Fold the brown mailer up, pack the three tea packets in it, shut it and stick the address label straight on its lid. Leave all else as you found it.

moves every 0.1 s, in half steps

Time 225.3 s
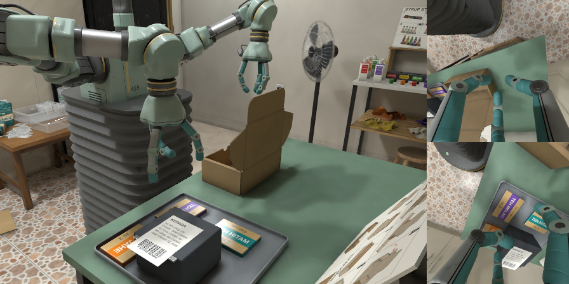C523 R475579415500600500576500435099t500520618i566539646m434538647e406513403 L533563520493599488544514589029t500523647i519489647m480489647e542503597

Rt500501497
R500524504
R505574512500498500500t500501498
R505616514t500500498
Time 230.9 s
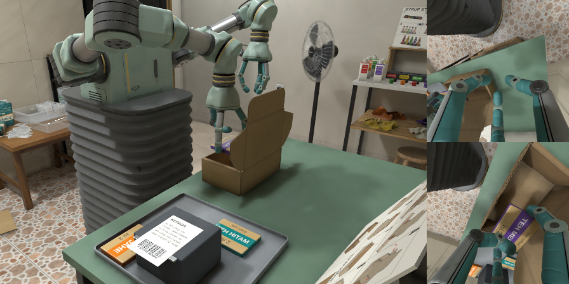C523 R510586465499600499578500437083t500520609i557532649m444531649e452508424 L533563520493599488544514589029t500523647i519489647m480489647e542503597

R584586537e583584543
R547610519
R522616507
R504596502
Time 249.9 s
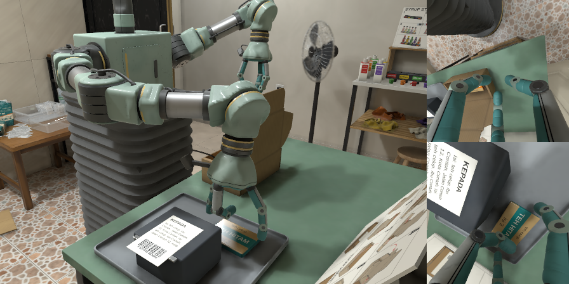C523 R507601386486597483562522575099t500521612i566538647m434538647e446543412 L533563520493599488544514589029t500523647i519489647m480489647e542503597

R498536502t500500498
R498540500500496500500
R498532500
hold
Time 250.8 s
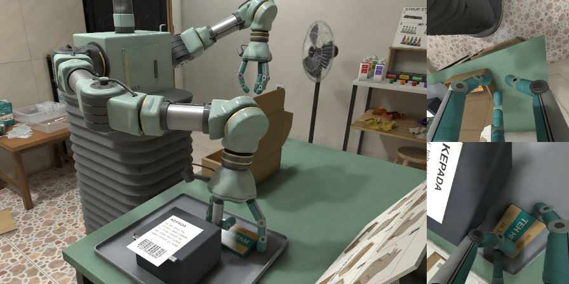C523 R507608386486597482560523577099t500521611i566538647m434538647e446547412 L533563520493599488544514589029t500523647i519489647m480489647e542503597

Rt500501502i493496502m506496502
Rt500501500i491495502m509495502
Rt500500498i491495502
Rt500499499i493496501m509495502
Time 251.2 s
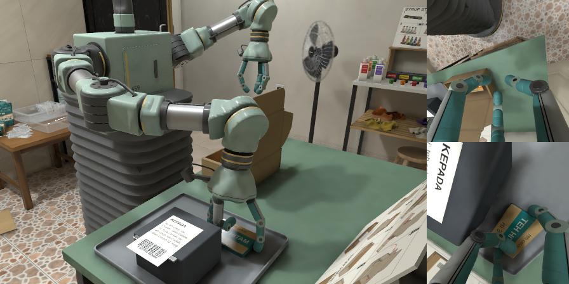C523 R507608386486597482560522577088t500521611i557533649m441534649e446547412 L533563520493599488544514589029t500523647i519489647m480489647e542503597

Ri495497501m509496502
Rt500500499i495497501m509496502
R496500502i494496500m510496501
Ri493497501
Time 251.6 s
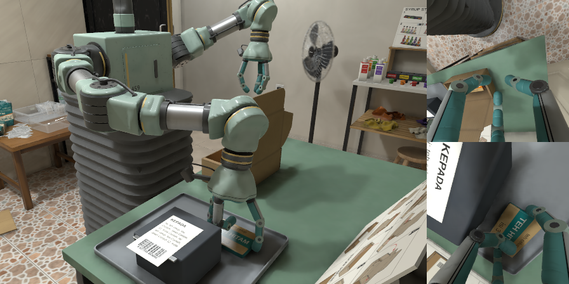C523 R507608386486597482560522577083t500521610i556530649m443532649e446547412 L533563520493599488544514589029t500523647i519489647m480489647e542503597

Ri494499501
Rm508498501
Rt500500501
hold
Rt500500501i494500500m508497501
Rt500500502
hold
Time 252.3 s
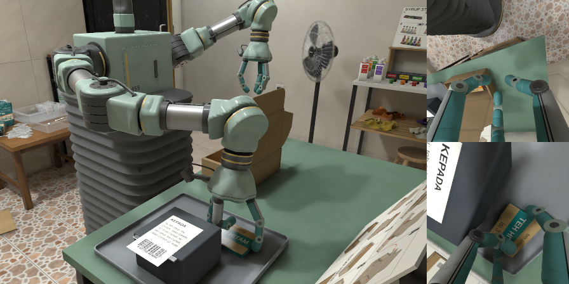C523 R507608386486598482560522577083t500521611i555530649m443531649e446547412 L533563520493599488544514589029t500523647i519489647m480489647e542503597

R496484500
R496458500
R498418500
R498374502
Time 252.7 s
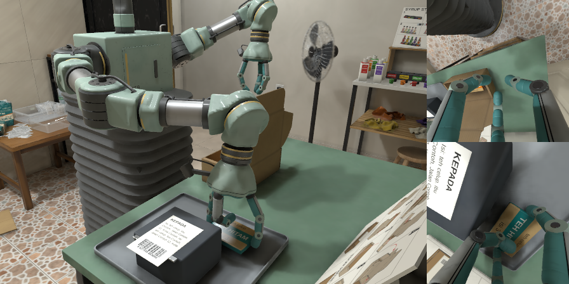C523 R507603386486597482560522577083t500521612i556531649m444530649e446545412 L533563519493599488544514589029t500523647i519489647m480489647e542503597

R483366513500492500500
R456390529500476500500
R427424548500460500500
R410452569500444500500
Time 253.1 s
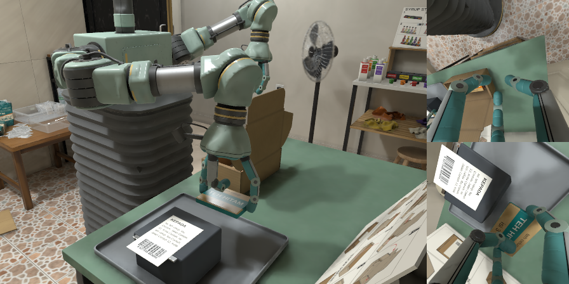C523 R503586389488597481552523582083t500521612i556531648m444530649e439535408 L533563520493599488544514589029t500523647i519489647m480489647e542503597

R402468590500428500500
R413478611502416500500
R430486628502408502500
R461490638502406502500
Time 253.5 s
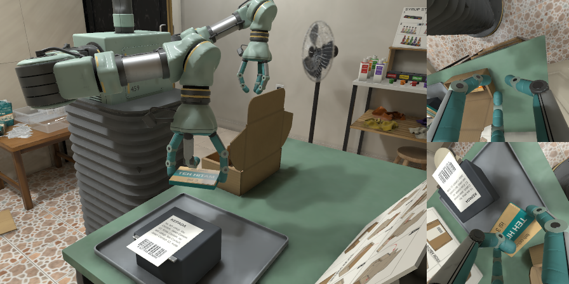C523 R490582404497597477515523596083t500521612i556531648m444530649e423533402 L533563520493599488544514589029t500523647i519489647m480489647e542503597

R491496646500404502500
R527500650500406502500e555528515
R557502652502408502500
R581504649502414502500
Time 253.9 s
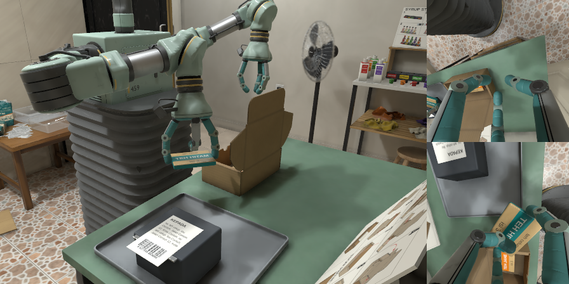C523 R492581426508597478466523591083t500521612i556531648m444530649e428535403 L533563520493599488544514589029t500523647i519489647m480489647e542503597

R597506642502420500500
R610506635502428500500
R618506630502436498500e629550582
R621522618500452498500
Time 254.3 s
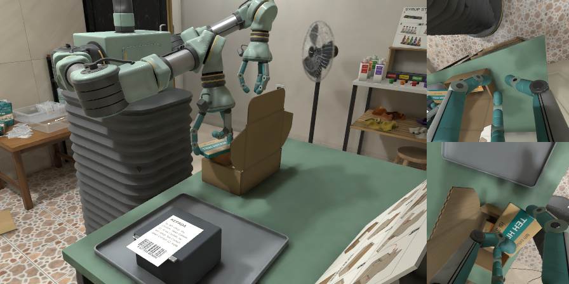C523 R509583448515598484432522570083t500521612i556531648m444530649e448540413 L533563520493599488544514589029t500523647i519489647m480489647e542502597

R620542604
R593572576
R557596546
R525594520e514596533
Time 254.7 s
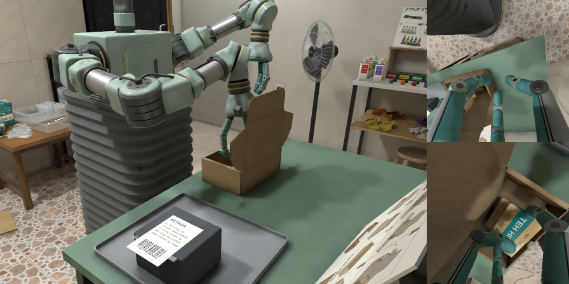C523 R525592461517598486424522561083t500521612i556531648m444530649e463551426 L534563520493599488544514589029t500523647i519489647m480489647e542502597

R506576504500500498500
R498546500
hold
hold
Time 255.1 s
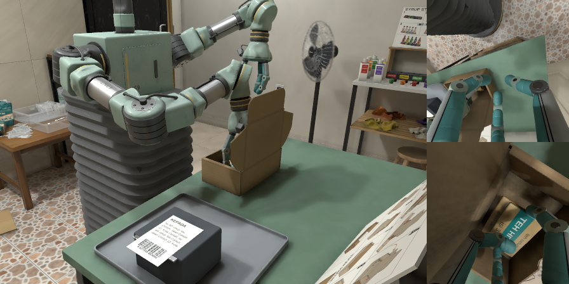C523 R526602462517597486424522561083t500521612i556531648m444530649e462560428 L533563520493599488544514589029t500523647i519489647m480489647e542503597

hold
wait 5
R498498498
hold
hold
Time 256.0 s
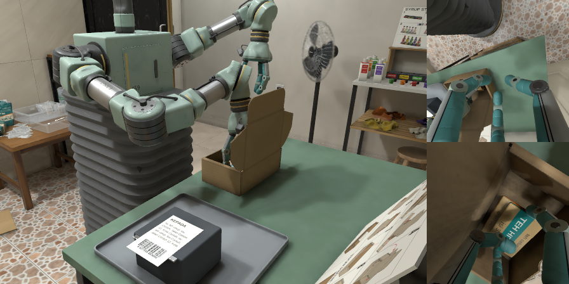C523 R526602462517597486424522561083t500521612i556531648m444530649e462561428 L533563520493599488544514589029t500523647i519489647m480489647e542503597

hold
Rt500500499i503502500m497502500
hold
Rt500500501
Ri502501500m498501500
Rt500500501i504503499m495504499
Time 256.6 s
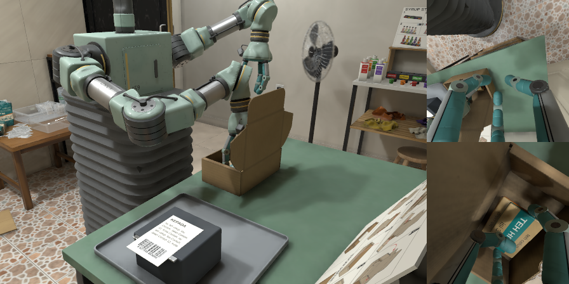C523 R526602462517597486424522561088t500521613i559533649m441532649e462561428 L533563520493599488544514589029t500523647i519489647m480489647e542503597

Rt500499499i505504499m493505498
Ri505504499m494505498
Ri505503499
Rt500500498i503502499m498502499
hold
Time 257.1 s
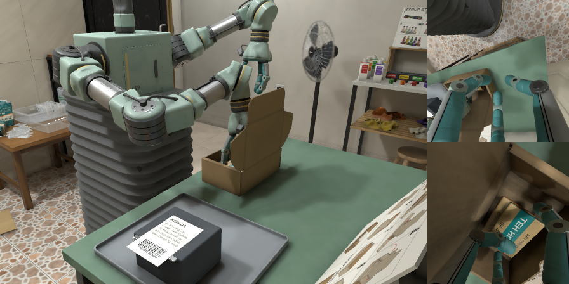C523 R526602462517597486424522561098t500520611i566537647m434538647e462561428 L533563520493599488544514589029t500523647i519489647m480489647e542503597

hold
R496454500t500474527i494497500m506497500 Lt500508500i507496500m494496500
R494410500t500449537i490495500m509495500 L498498498500502500500
R482372499502500500500i490495500m509495500 L503498490498512498500
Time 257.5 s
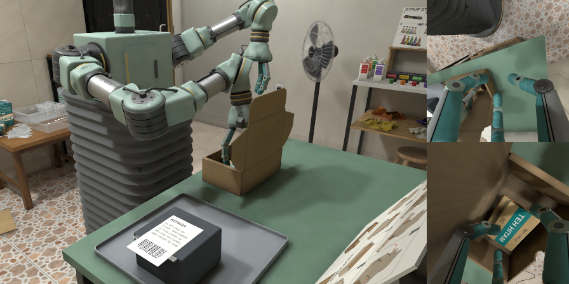C523 R526598462518597486424523561079t500497636i560535647m439535647e463556427 L534563520493599488544514589040t500529647i524486647m476486647e542503597

R466362498506500500500i491495499m508495499e492388475 L509498481496526496500e509508489
R444364497510500501500t500458502i491494500m509495500e472394466 L518498465492548494500e518524471
R428372494514498501500t500468500i490494500m509495500 L527498452490566493500e524536461
R423386485516498503500t500487498i490494500m510494500 L534500444489578491500e527542454
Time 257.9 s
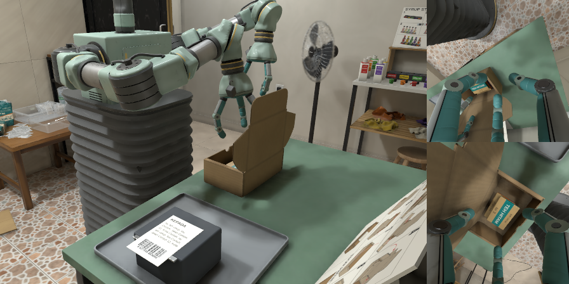C523 R518575461518598491424520562096t500443648i547527647m451528647e459539422 L537563514493599486565516574045t500531647i526485647m474485647e544505594

R425400477518498503500t500509499i490494500m510494500 L538500440487584491500
R436416468520498503500t500512499i490494500m510494500 L540500440487586489500
R444428460520498503500t500511500i490494500m510494500 L540500440487586489500
R457442451520498503500t500512500i489494500m511494500 L538500438487588489500
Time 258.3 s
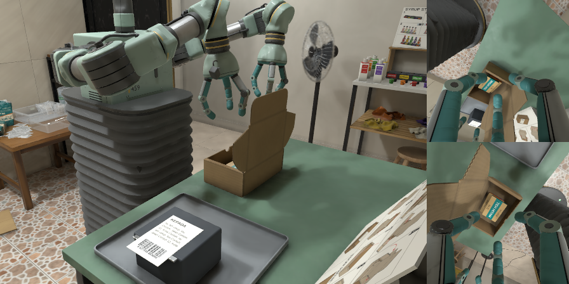C523 R510563458517599499423513563071t500456647i537521647m462522647e450529415 L543564506490598483590516541045t500531647i526485647m474485647e548512586

R467456444518500503500t500512500i490494500m511494500 L538500438487588491500
R480472433518500501500t500506500i495497500m505497500 L538500438485588491500
R491488423518498501500t500506500i496498500m505497500 L538502438485586491500
R503504414518498501500t500504499i495497499m505497499 L538502438485586489500
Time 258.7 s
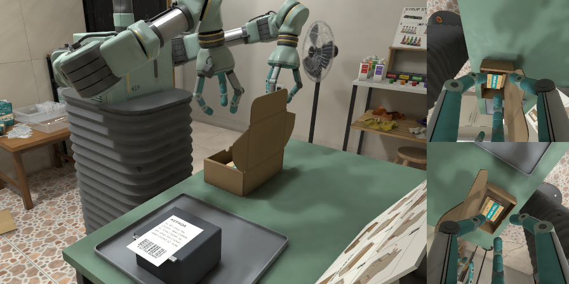C523 R506558448516598509423506564050t500467647i528516647m471517647e442529410 L549564496486597481599513495045t500531647i526485647m474485647e550518576

R514516407518498501500t500503500i498499500m503499500 L538502438487586489500
R524532397518500501500 L540500440487588489500
R531540396516500501500e508560500 L538500442487582491500
R525534421 L527500460488562493500
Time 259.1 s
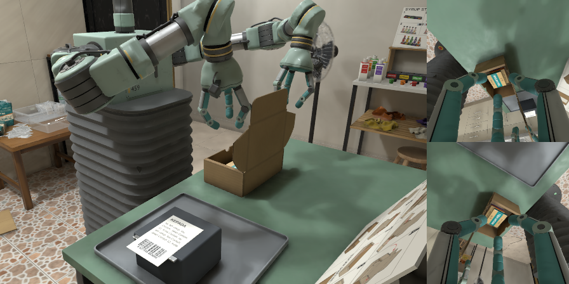C523 R509562433515597519423499563044t500470647i526515647m474516647e439536408 L555564486482597482586506450045t500531647i526485647m474485647e551524564

R513522455506500500500 L513500477
hold
hold
hold
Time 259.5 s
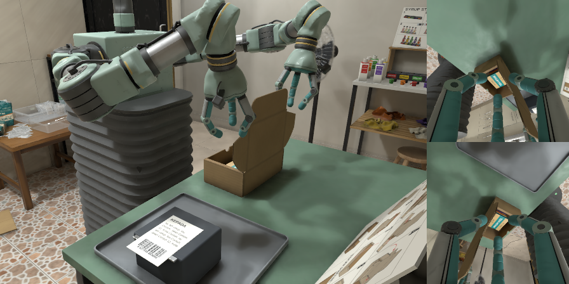C523 R511564427514596522422497563044t500470647i526515647m474516647e440539409 L557565483481596481578503437045t500531647i526485647m474485647e550526560

hold
R500498500
hold
L498498500
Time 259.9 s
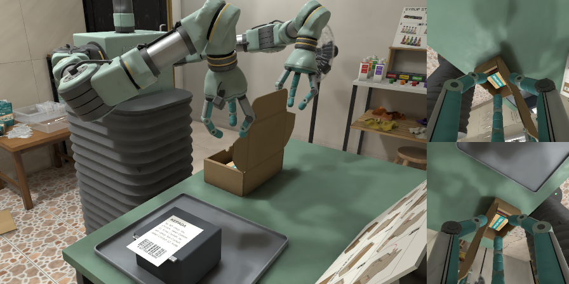C523 R511565427514596522423497563044t500470647i526515647m474516647e440539409 L557565483481596481578503437045t500531647i526485647m474485647e550526560

L496498500
hold
hold
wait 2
R506496496 L506496498502500500500
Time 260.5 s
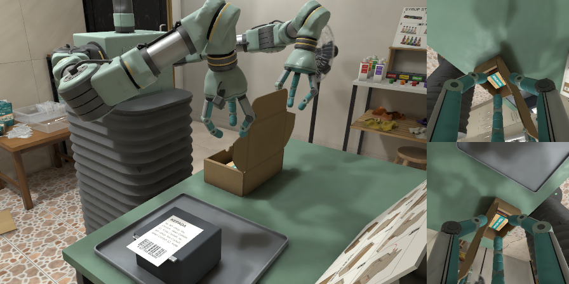C523 R511565427514596522423497563044t500470647i526515647m474516647e440539409 L557565483481596481578503437045t500531647i526485647m474485647e550526560

R512496493500500502500 L512494495
R512496493 L512494495
hold
R502498500
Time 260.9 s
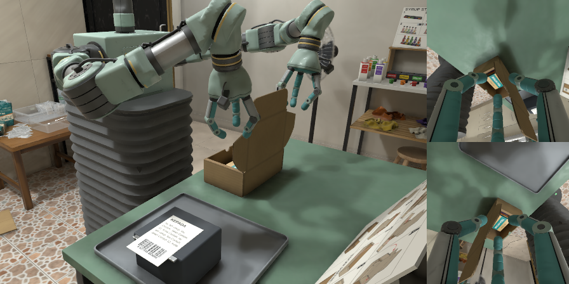C523 R513564426513597522423496563044t500470647i526515647m474516647e442539410 L559564482481597482578504437045t500531647i526485647m474485647e550525558

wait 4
R500498502
hold
R500496502 L498498502
hold
hold
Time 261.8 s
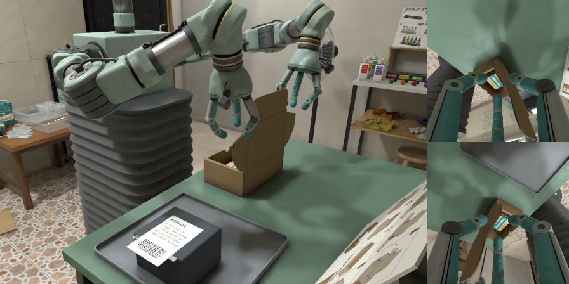C523 R514564426513597522423496563044t500470647i526515647m474516647e442539410 L559564482481597482578504437045t500531647i526485647m474485647e550525558

hold
R500510506t500505500i496498500m504497500 L496510498t500495500i496502500m504502500
R502524508t500506500m505497500 L492524496i495503500m504503500
R503536510t500506500i495497500m505497500 L490534493t500495500m504503500
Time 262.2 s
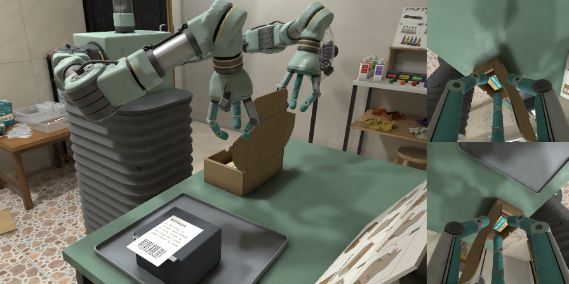C523 R514567427513597522423496563036t500475647i523513647m477513647e443540410 L558567482481597482578504437037t500526647i523487647m477487647e550526558

R503540510t500506500i495497500m505497500 L490538493t500495500i495503500m504503500
R503540512t500506500i495497500m505497500 L490540493t500495500i495503500m505502500
R503538512t500506500i495497500m505497500 L488538495t500495500i495503500m505502500
R501526510t500506500i495497500m505497500 L490528497t500495500i495503500m505502500
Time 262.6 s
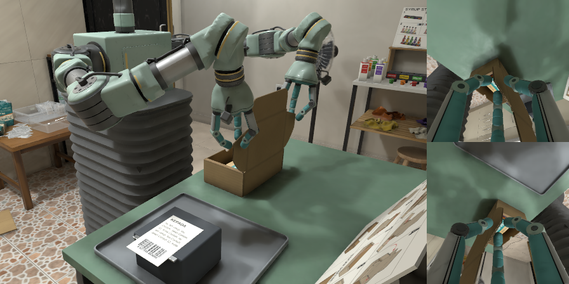C523 R515572428513597522423496563024t500481647i518510647m482510647e443545410 L557572480481597482578504437026t500521647i518490647m482489647e550531558

Rt500506500i495497500m505497500 L494514500t500495500i495503500m505503500
Rt500506500i495497500m505497500 Lt500495500i495503500m505503500
Rt500506500i495497500m505497500 Lt500495500i495503500m505503500
Rt500506500i495497500m505497500 Lt500495500i495503500m505503500
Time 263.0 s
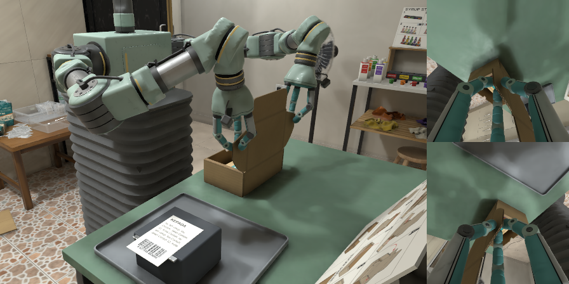C523 R515574429514597522423496563008t500489647i511507647m489507647e443547410 L557574480481597482578504437012t500514647i512493647m488493647e551532558

R498498502502504500500t500506499i495497499m506496499 L496498502500496500500t500495500i495503500m505503500
R492502507502526500500t500501499i499499499m506496499 L490502505500474502500t500495500i494503500m505503500
R485504515504550500500t500506497i494496496m506496496 L481504511500450504500t500499499i494503499m505503499e504490532
R481504523506570500500t500512493i487492492m512492491 L473504514500428506500t500498499i498502499e505484542
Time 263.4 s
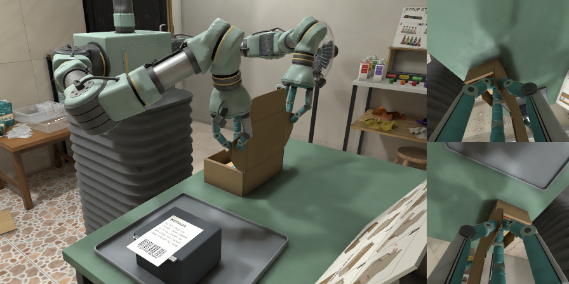C523 R514575430517596521433496574003t500491647i508505646m493506647e441547410 L556575481483596479586504449003t500511647i507496648m492494647e551532560

R478502529506580500500t500518490i482489488m517488486 L467502514500418506500t500492496i492506494m508506494e505484544
R482500531508586500500t500518490m517486487 L465500510500414506500t500486493i485509489m515510489e504486538
R486498533508586498500i484489489m515485488 L466500506498414506500t500482490i480511485m519513485e502482534
R490498535508588497500t500516491 L464498502496414506500
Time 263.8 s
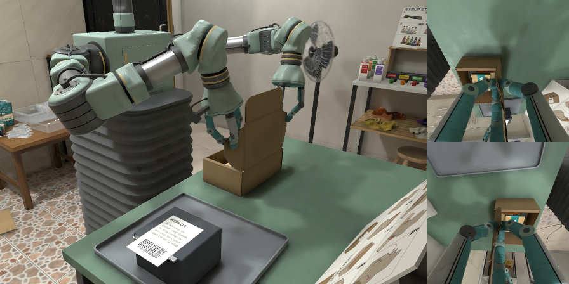C523 R512575433525596514472493596000t500492646i507504645m496507645e435546406 L552575482492596473600507493000t500510646i506498646m496495645e552529567

R494498540506586496500m513484489 L460498498494414506500
R499498542506586496500e504480500 L460498492494414506500e498482506
R504498540504586494500 L461498488494414504500m517512487e493464492
R510498539504586494500 L465498484494414504500
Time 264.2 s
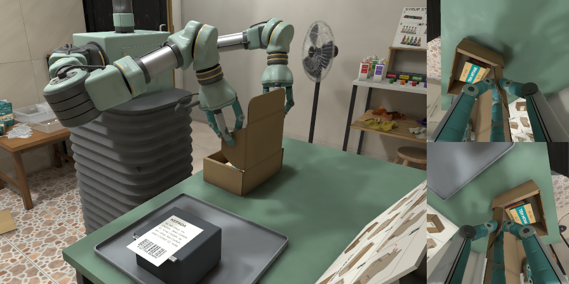C523 R511575438531595503518491598000t500491647i506504645m494505646e434542406 L547575481503595469592509538000t500510646i506498646m495495645e551524570

R512498537502586492500t500517490i485490490m514485488 L465498480492414502500t500483491
R516498535502586492500 L469498478492414500500
R518498533500586492500 L472498474492414498500
R522498531498588492500i487489490m514485487 L474498472492414498500
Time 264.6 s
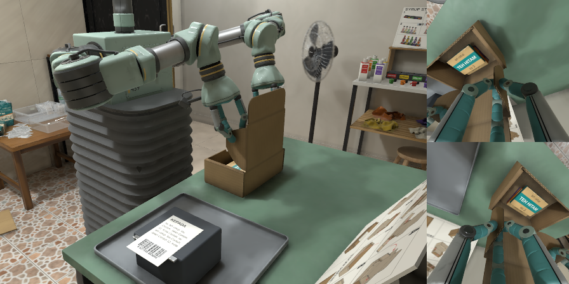C523 R513575442533594490555489583000t500491647i506505645m494505646e439535408 L543575479516594470569511571000t500510646i505497646m495495646e549516565

R524498528498584492500e560442542 L478496471492416496500
R521498523497572492500i484489487m518489486e556452542 L482496473494428496500
R517496517498556494500e542466533 L487496477496444496500
R511496511498536496500 L491496485496464498500
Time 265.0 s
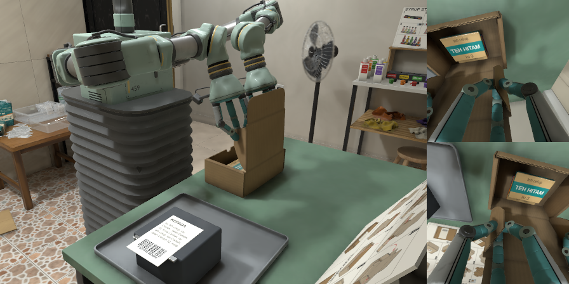C523 R517575445529593476583487554000t500491647i505505645m494505646e446526414 L541576475529593477536512593000t500510646i505497646m495496646e544508555

hold
hold
hold
hold
hold
